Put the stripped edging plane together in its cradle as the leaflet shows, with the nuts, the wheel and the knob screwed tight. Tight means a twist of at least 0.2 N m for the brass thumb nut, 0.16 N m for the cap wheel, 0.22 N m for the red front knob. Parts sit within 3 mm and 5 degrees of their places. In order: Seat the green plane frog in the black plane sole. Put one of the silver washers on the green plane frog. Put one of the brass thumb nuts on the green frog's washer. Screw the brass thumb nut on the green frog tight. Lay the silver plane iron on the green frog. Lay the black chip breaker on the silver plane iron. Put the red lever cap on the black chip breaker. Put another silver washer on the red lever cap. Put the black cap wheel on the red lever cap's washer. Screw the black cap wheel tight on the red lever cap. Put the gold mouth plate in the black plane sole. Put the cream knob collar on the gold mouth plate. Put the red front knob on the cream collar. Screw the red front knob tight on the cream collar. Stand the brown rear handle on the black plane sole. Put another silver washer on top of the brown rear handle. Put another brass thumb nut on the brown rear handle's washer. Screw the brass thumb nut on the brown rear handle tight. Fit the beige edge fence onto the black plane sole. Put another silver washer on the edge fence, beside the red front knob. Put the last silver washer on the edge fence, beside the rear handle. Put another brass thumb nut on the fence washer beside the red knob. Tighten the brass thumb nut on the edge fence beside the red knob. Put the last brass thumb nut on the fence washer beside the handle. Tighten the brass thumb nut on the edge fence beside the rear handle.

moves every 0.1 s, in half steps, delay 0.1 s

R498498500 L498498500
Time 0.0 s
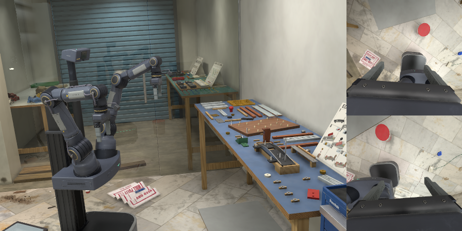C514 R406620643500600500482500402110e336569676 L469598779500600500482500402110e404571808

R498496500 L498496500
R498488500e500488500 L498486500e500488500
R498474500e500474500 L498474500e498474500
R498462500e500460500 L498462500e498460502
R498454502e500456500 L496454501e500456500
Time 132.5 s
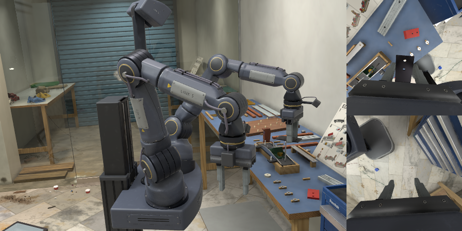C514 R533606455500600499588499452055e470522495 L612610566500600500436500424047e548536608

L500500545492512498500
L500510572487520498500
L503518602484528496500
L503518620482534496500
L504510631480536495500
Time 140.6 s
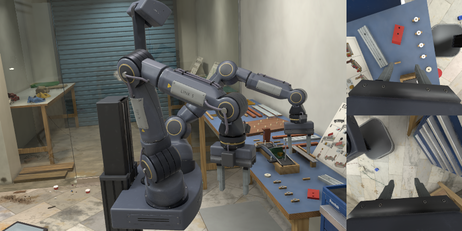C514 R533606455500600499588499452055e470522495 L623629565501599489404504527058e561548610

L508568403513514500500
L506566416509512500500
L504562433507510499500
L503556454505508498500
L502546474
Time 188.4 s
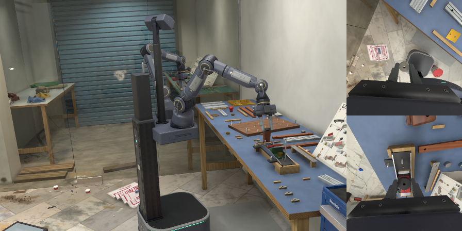C514 R615629655503592460600501510034e547546709 L513610919500600501558500418026e451526876

R504512452
R501516476
R500510493
hold
hold
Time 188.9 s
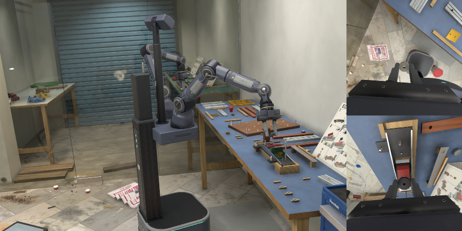C514 R616632646504591458600500510034e549550705 L513610919500600501558500418026e451526876

hold
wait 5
R496498505
hold
hold
hold
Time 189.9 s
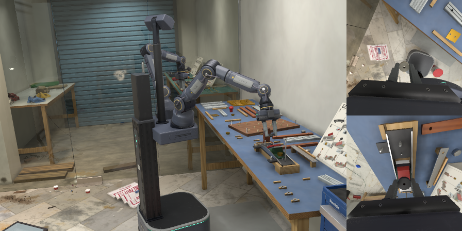C514 R615632646504591458600500510034e549550706 L513610919500600501558500418026e451526876

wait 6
R499500498
R498502494
R499504491
R499504491
R497504492
R497504492
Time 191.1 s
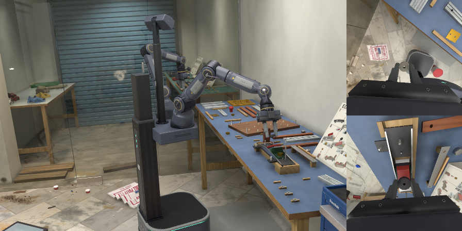C514 R616633644504591458600500510034e549551705 L513610919500600501558500418026e451526876

R499504491
R499504491
R499504491
R499504491
R499506491
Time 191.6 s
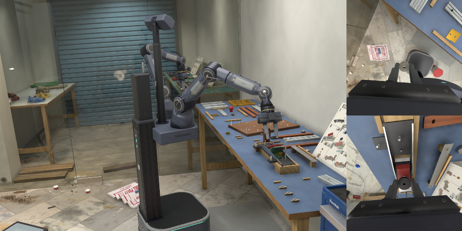C514 R616635642504591458600500510034e550553703 L513610919500600501558500418026e451526876

R497504492
R498504494
R498504497
R498506497
R498506497
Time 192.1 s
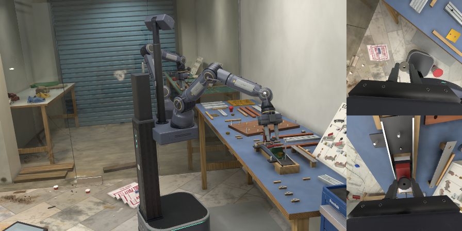C514 R616636640504591458600500510034e551555703 L513610919500600501558500418026e451526876

R498506497
R498508497
R498506497
R498504497
R499502498
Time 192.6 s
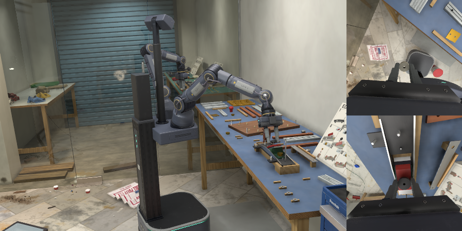C514 R616638639504591458600500510034e551556702 L513610919500600501558500418026e451526876

hold
R499498498
hold
hold
R498498501499500498504
R498498501499510496500
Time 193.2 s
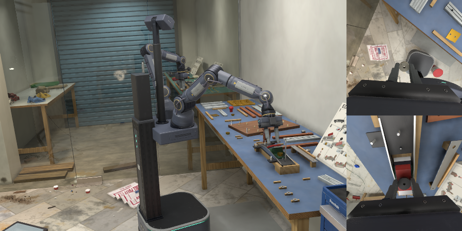C514 R616639639504591458600500510034e551556702 L513610919500600501558500418026e451526876

R498498501501544480500
R498498501504582462500
R498498501504602452500
R498498501505608449500
R498498501505608449500
